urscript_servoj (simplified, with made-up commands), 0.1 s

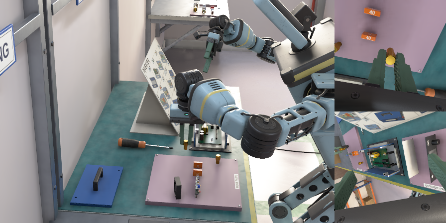R joints 64 70 -9 114 -65 80 42, 461 -304 178, 24 72 -65, 0 -67 -74, 110. L joints 118 51 -75 102 -89 102 142, 518 278 103, 0 0 -100, 100 1 0, 14. Torso joints 350. Base. Camera 482 1750 877, 6 -91 -41, -100 -8 3
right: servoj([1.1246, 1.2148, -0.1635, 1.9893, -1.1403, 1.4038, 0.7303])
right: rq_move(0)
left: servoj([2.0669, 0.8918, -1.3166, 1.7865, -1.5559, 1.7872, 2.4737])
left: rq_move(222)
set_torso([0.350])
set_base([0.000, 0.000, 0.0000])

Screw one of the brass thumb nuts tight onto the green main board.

right: servoj([1.1179, 1.2152, -0.1626, 1.9896, -1.1414, 1.4008, 0.7272])
left: servoj([2.0701, 0.8204, -1.3266, 1.8825, -1.5354, 1.7803, 2.5476])
left: rq_move(254)
set_torso([0.351])
set_base([0.000, 0.000, -0.0001])
